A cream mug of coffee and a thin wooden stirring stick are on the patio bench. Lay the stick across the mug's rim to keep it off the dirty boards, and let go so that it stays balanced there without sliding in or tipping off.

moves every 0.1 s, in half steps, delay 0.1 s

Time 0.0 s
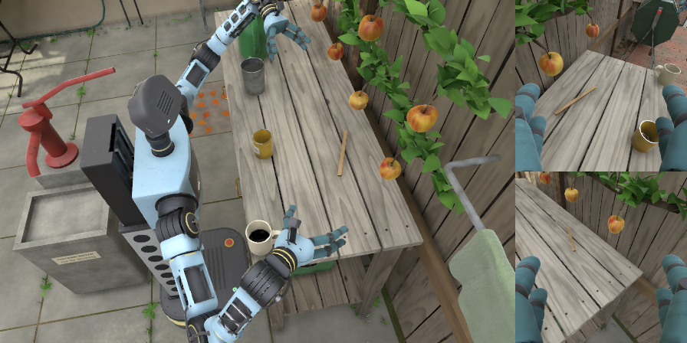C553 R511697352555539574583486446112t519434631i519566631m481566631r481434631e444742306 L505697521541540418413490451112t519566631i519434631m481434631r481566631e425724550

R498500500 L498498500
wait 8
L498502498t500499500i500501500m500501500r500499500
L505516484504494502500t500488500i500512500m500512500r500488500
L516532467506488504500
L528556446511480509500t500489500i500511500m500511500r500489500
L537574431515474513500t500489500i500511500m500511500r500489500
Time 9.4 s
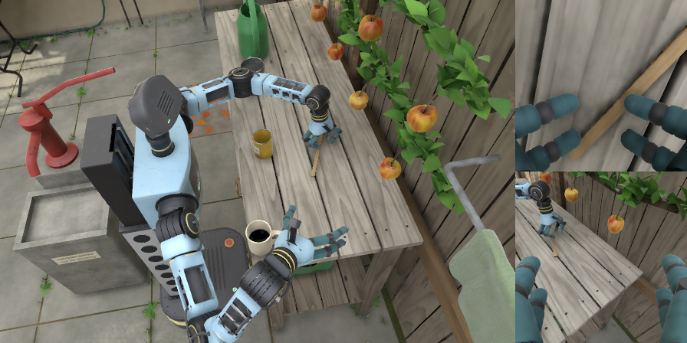C553 R511697351555539574583486446112t519434631i519566631m481566631r481434631e444742306 L534777480512599490408507461035t519526610i519474610m481474610r481526610e460732523

L492502522510548507500
L492502522510548505500
L492504523510548505500
L492506523512548507500
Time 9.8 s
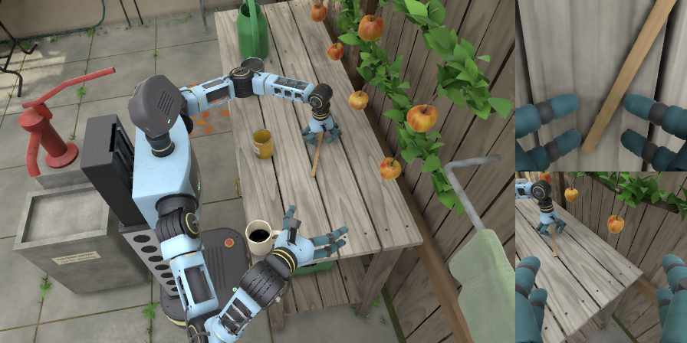C553 R511697351555539574583486446112t519434631i519566631m481566631r481434631e444742306 L533777484506600493401505487035t519526610i519474610m481474610r481526610e461731522

L492508522512546507500
L495510518510542507500
L495510512508538505500
L497508508506526502500
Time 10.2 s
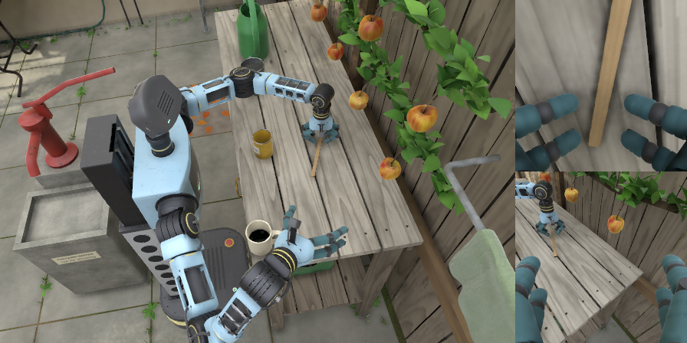C553 R511697351555539574583486446112t519434631i519566631m481566631r481434631e444742306 L532779487501600498401502512035t519526610i519474610m481474610r481526610e461730521

hold
hold
hold
hold
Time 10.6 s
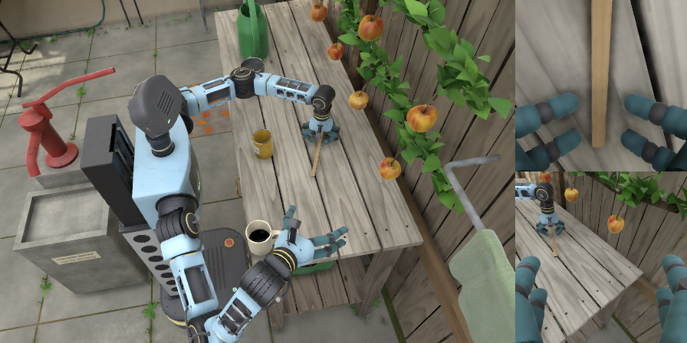C553 R511697351555539574583486446112t519434631i519566631m481566631r481434631e444742306 L532780488500600500403500523035t519526610i519474610m481474610r481526610e462730520

L501508510500498500500t500496499i500504499m500504499r500496499
L503518516498496500500
L503526516
L501524512t500495499i500506499m500506499r500495499
L500518506t500495500m500505500r500495500
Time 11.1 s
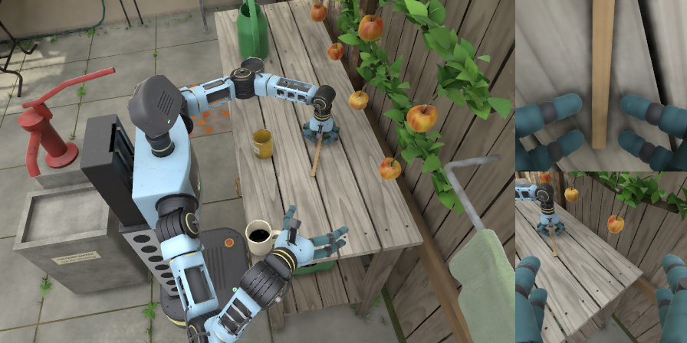C553 R511697351555539574583486446112t519434631i519566631m481566631r481434631e444742306 L532782489500600500403500522029t519522609i519477610m481477609r481523609e462731520

L498510504t500495500i500505500m500505500r500495500
Lt500495500i500505500m500505500r500495500
Lt500495500i500505500m500504500r500496500
Lt500496501i500504501m500504501r500496501
